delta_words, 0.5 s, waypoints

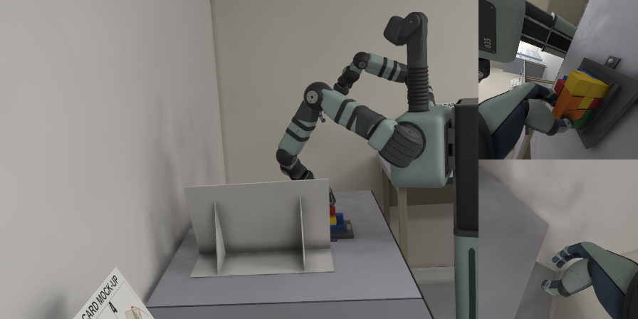R 341 322 2415, 1 100 -1, -91 1 42, 35, tips 12 15 105, 20 63 106, 5 63 105, -8 34 55. L 245 573 1993, 6 95 31, -100 3 9, 24, tips 12 -18 105, 18 -54 105, 5 -56 105, -8 -36 47. Base. Camera 655, -2 19 98, 100 8 0

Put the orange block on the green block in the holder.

R left 1 away 1t500500500i500500500m500500500r500500500 L left 1 down 4 away 1 tipaway 0 open 14t500504499i502485500m500494500r500502506 B500500500
